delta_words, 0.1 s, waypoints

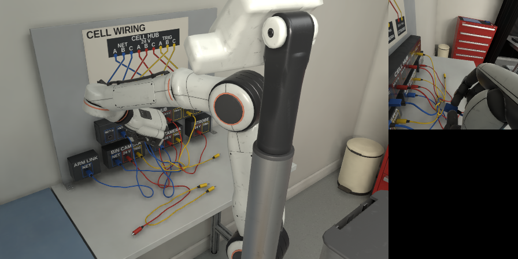R -150 576 990, -11 91 40, 94 -4 33, 1, tips 24 51 154, 26 81 157, 9 64 89, -14 61 80, -31 59 72. Base. Camera 772, 1 47 88, 100 -1 0

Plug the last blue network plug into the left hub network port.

R left 98 down 23 away 17 tipnear 1 ccw 21 close 1t504525486i504476485m500500500r500500500l501500500 B500500500
